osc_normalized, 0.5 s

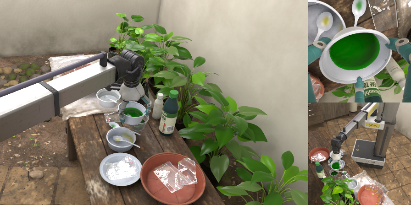R 294 852 794, 3 18 -98, 19 96 19, 100, tips 0 -60 146, 49 28 146, -49 28 146. Camera 658 -36 1551, -24 77 -59, 91 39 14

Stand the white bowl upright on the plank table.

[-0.379, -0.232, 0.036, 0.143, -0.027, 0.035, -0.19, 0.000, 0.000, 0.000, 0.000, 0.000, 0.000, 0.000, 0.000, 0.000]
